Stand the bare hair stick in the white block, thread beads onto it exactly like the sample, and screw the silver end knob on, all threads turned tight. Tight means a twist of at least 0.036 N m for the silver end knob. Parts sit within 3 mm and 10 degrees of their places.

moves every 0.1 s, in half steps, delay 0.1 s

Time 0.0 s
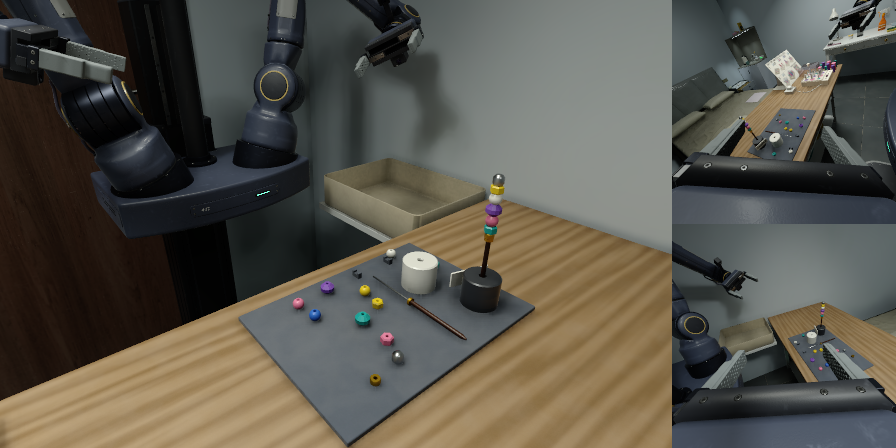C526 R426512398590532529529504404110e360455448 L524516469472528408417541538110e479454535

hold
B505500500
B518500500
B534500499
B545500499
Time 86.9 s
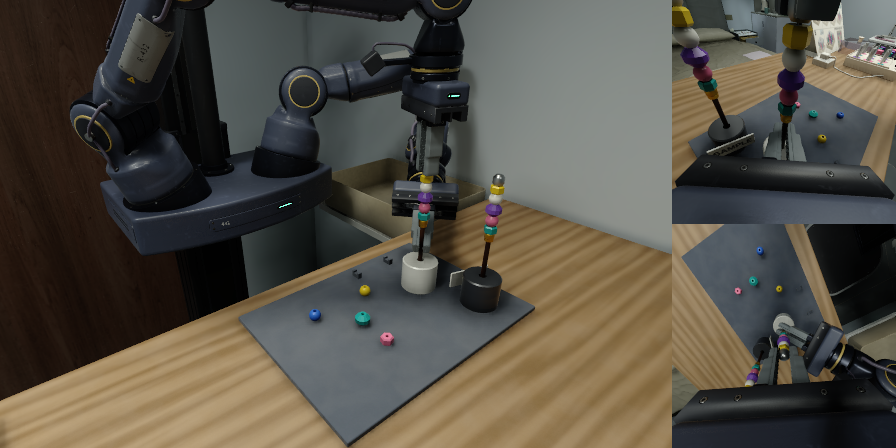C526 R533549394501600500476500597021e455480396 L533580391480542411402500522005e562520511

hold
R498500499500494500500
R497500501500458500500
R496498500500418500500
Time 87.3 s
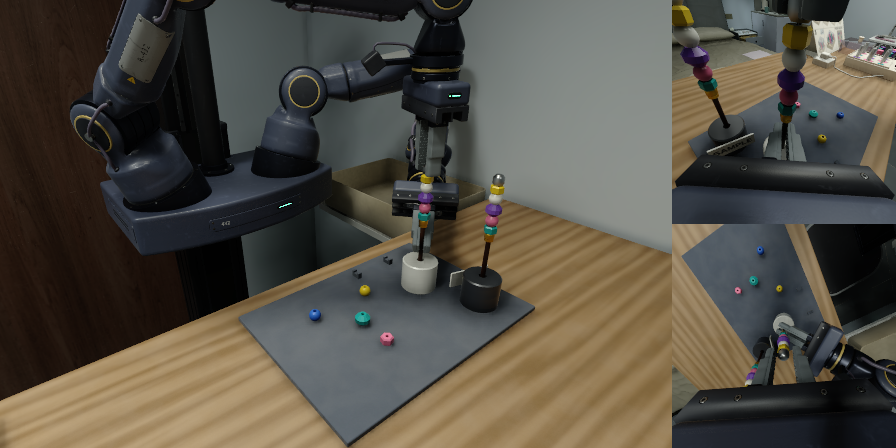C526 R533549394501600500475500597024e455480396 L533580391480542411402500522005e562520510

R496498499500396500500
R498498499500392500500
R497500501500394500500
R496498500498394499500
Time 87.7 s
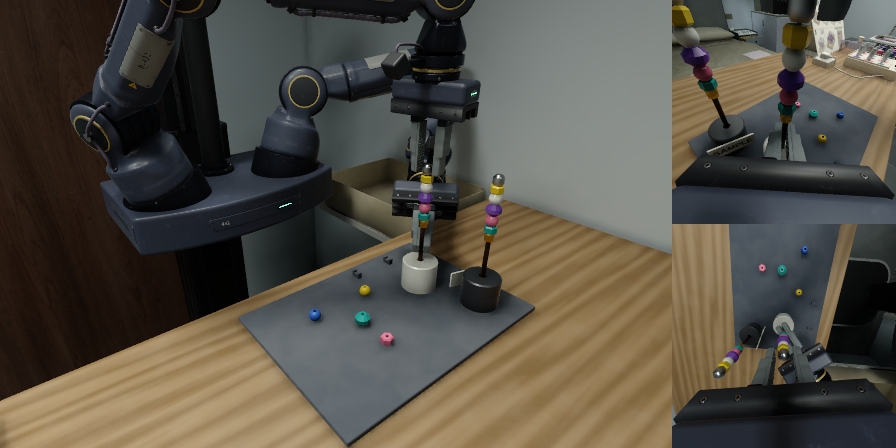C526 R533549394500600501420499560024e455483392 L533580391480542411402500522005e562520510

R496498500498394499500
R497498501500392500500
R498500499500392500500
R498500499501392498500
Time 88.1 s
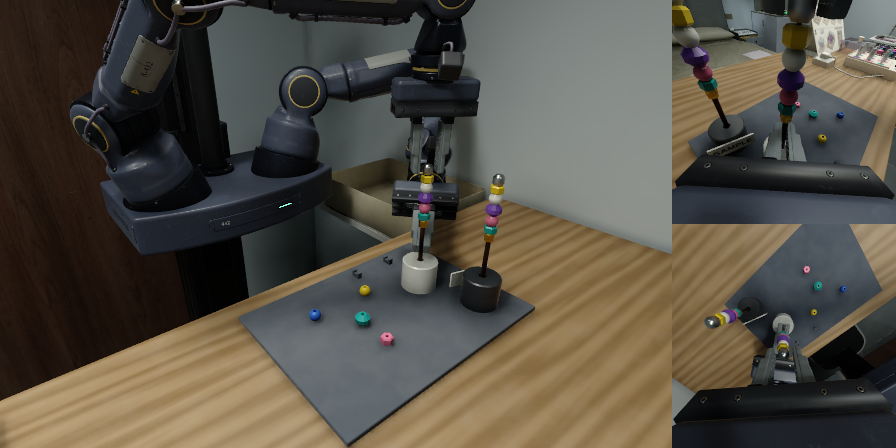C526 R533549394499600500401499487024e455486389 L533580391480542411402500522005e562520510

R496498500500394500500
R496498500500394500500
R497498501500394500500
R497498501500392500500
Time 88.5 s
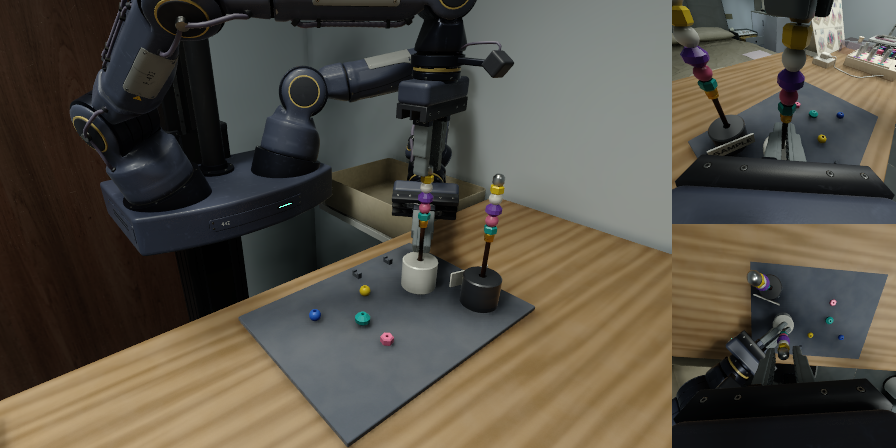C526 R533549394499600500438499421024e455489386 L533580391480542411402500522005e562520510

R498498499500392500500
R497500501501392498500
R496500500500396500500
R496498499500394500500
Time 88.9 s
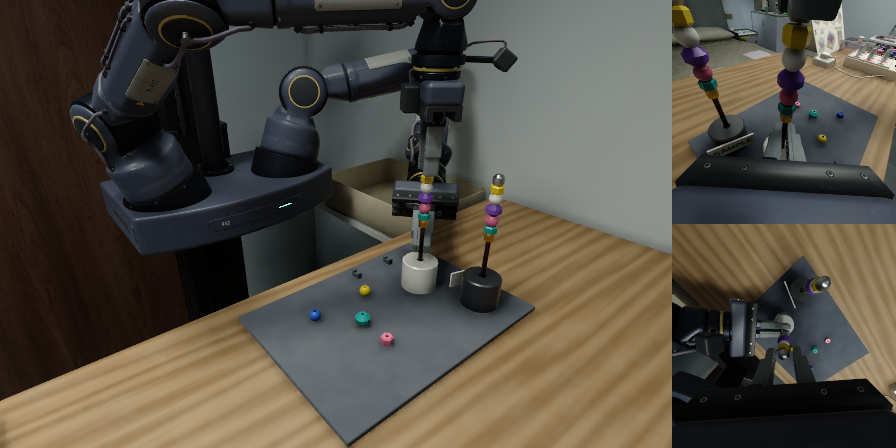C526 R533549394500600500512500401024e456492384 L533580391480542411402500522005e562520510

R498498499500392500500
R497498501500392500500
R497498501500392500500
R498498499500394500500
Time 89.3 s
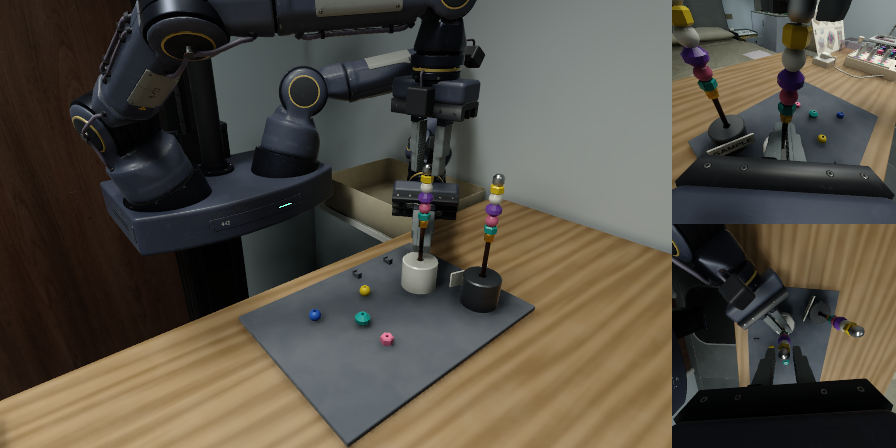C526 R533549394500600499579500438024e456495382 L533580391480542411402500522005e562520510

R498500499500394500500
R496500500500394500500
R496498500500392500500
R497498501500394500500
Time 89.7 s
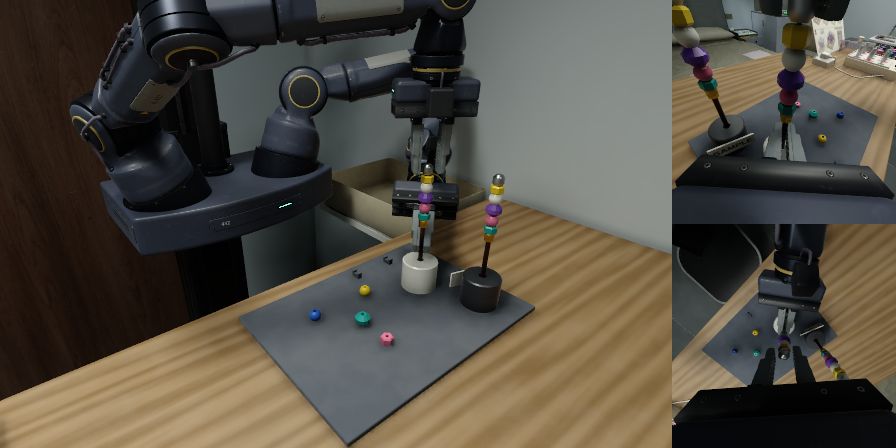C526 R533550394500600499599500511024e456497380 L533580391480542411402500522005e562520510

R497498501500396500500
R497498501500400500500
R496498500500438500500
R497500501500476500500
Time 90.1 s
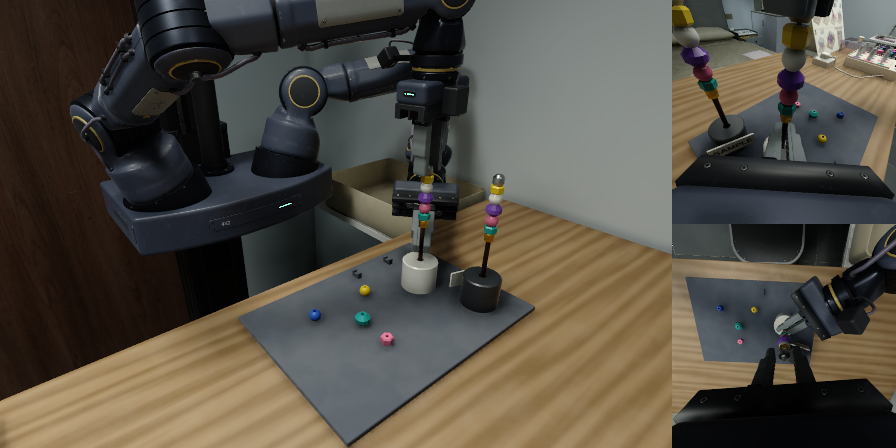C526 R533549394500600500565500576024e457500379 L533580391480542411402500522005e562520511

R498500499500496500500
R498498499500500500496
hold
hold
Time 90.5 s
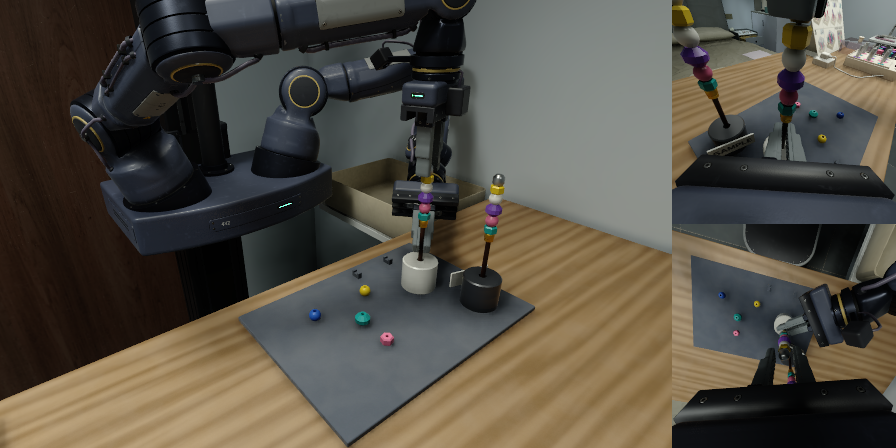C526 R533550394500600500556500583024e457501378 L533580391480542411402500522005e562520511

hold
R497498501500500500496
hold
R496500500500500500496
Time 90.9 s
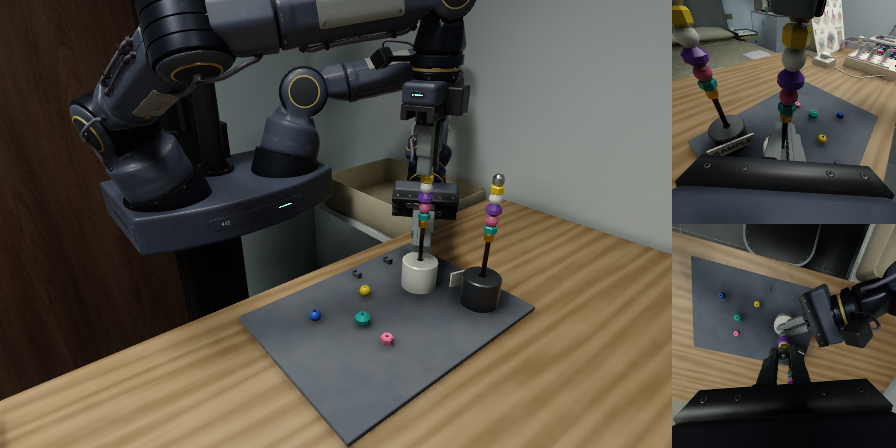C526 R533549394500600500556500583016e457500379 L533580391480542411402500522005e562520510

hold
R496500500501508498496
R498500499500544500500
R498500499500584500500
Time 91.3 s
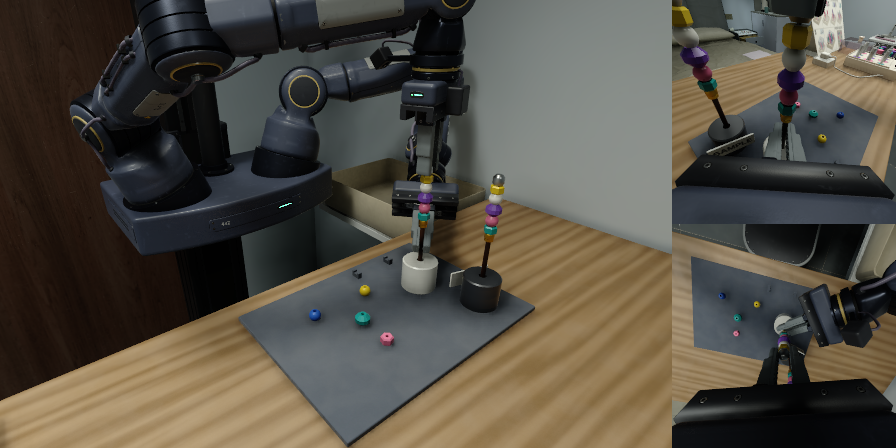C526 R533549394501600500561500579015e457500379 L533580391480542411403500522005e562520510

R497500501500606500500
R496500500500608500500
R496500500500610500500
R496498500500610500500
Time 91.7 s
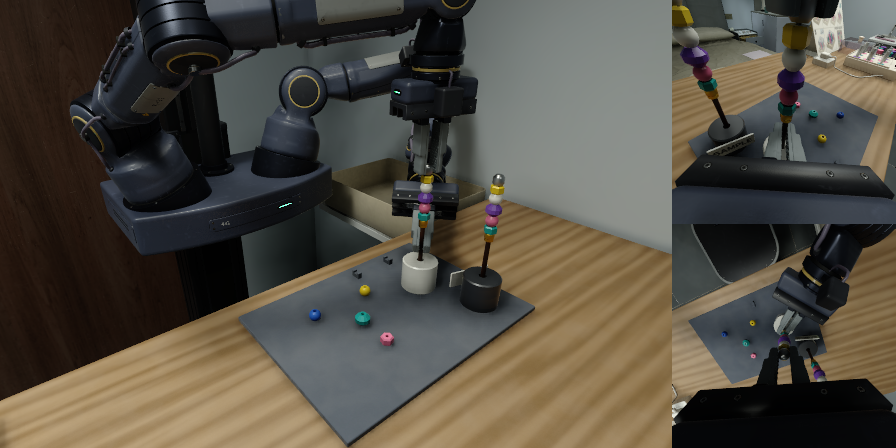C526 R533549394500600500597500526015e456498380 L533580391480542411403500522005e562520510

R497498501500610500500
R497498501500610500500
R497498501500610500500
R496498500500608500500
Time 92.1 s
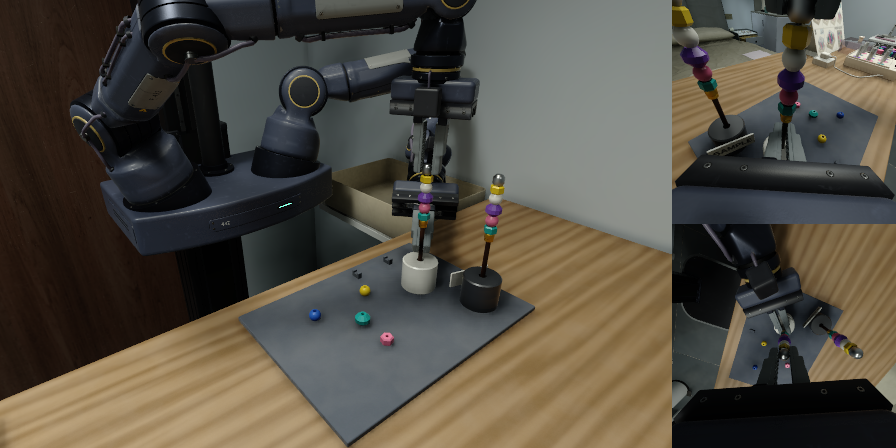C526 R533549394500600500585500448015e456495381 L533580391480542411403500522005e562520510

R496500500498612499500
R496498500498608499500
R497498501500610500500
R498498499500612500500
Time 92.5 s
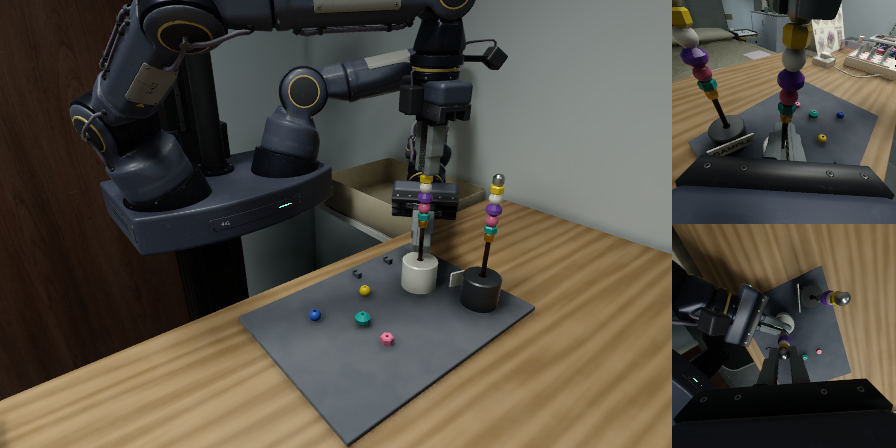C526 R533549394500600500512500401015e455491384 L533580391480542411403501522005e562520510

R497498501500610500500
R496498500500610500500
R497498501500612500500
R497498501500608500500
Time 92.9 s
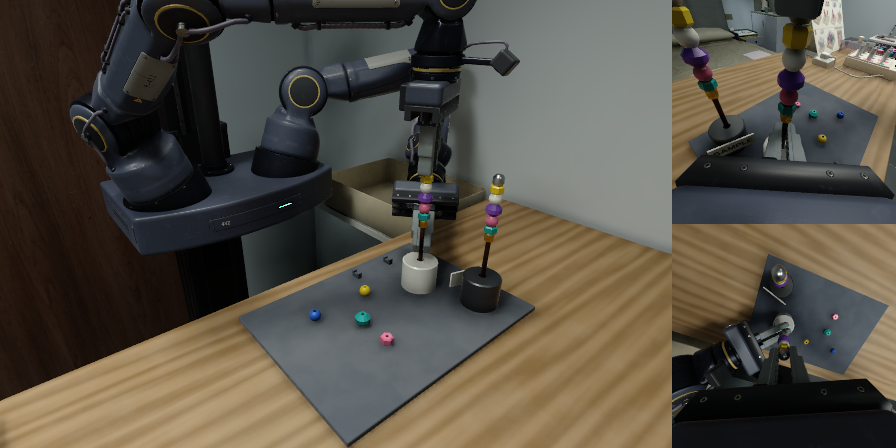C526 R533549394500600500437500423015e455488386 L533580391480542411403501522005e562520511

R497498501500610500500
R496498500500610500500
R496498500500610500500
R497498501500610500500
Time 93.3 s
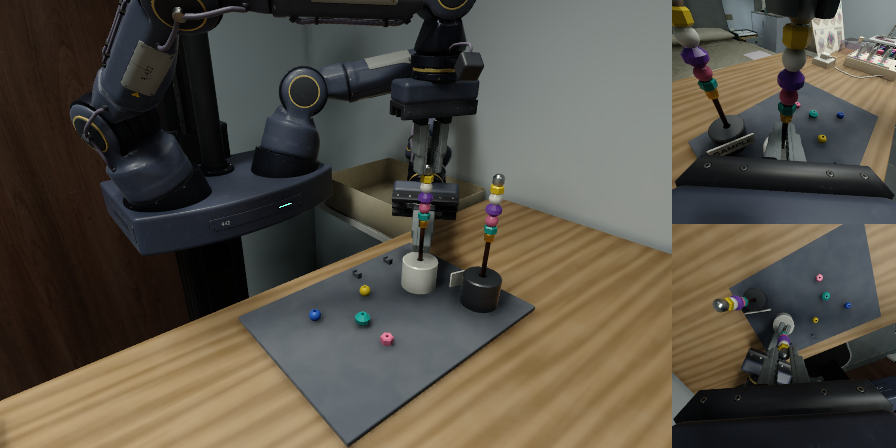C526 R533549394500600501402500481015e455486388 L533580391480542411403500522005e562520511

R497498501499610502500
R497498501500612500500
R497498501500610500500
R496498500500604500500
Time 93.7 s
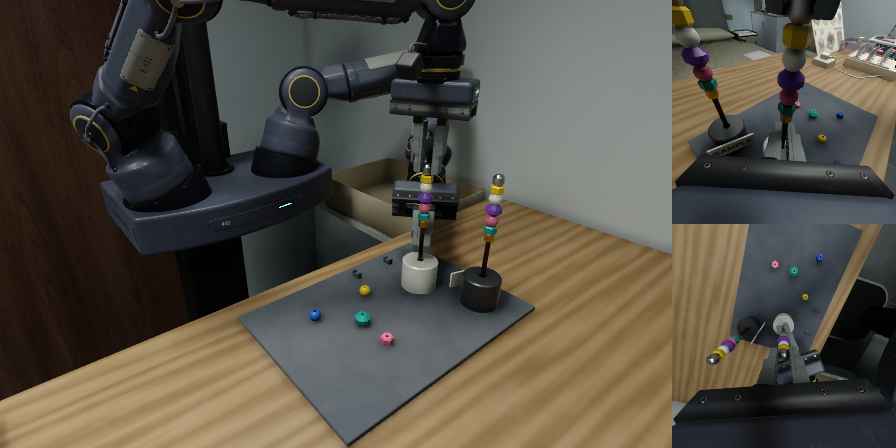C526 R533549394500600500418500558015e455483391 L533580391480542411402500522005e562520511

R497498501500566500500
R497500501500526500500
hold
hold
